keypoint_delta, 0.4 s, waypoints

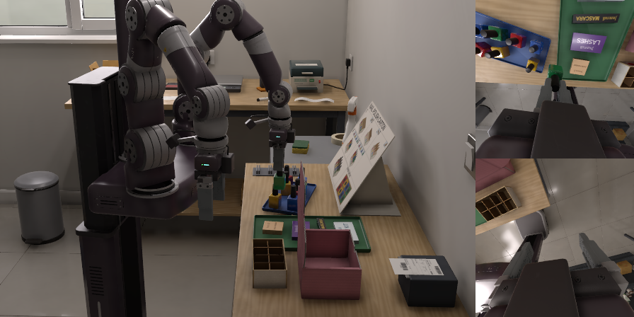R -57 530 1172, 0 100 0, -21 0 -98, 94. L 120 642 1703, 0 100 2, -19 1 -98, 16. Base. Camera 821, 0 34 94, 100 1 0

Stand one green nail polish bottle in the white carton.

R500500500500500500500500500 L477484350504500513495501482 B500500500
